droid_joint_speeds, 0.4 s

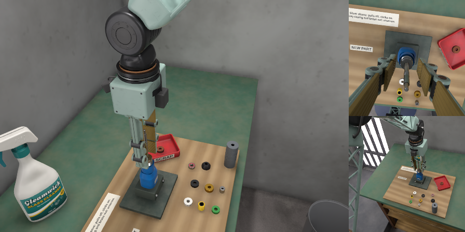R joints 1 34 101 0 45 -2, 796 -19 190, 0 0 -100, 0 -100 0, 48. Torso joints 148. Camera 555 454 727, 25 -74 -62, -95 -32 0

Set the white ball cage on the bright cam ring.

[0.01, -0.11, 0.38, 0.00, -0.26, -0.01, 0.75, 0.000]
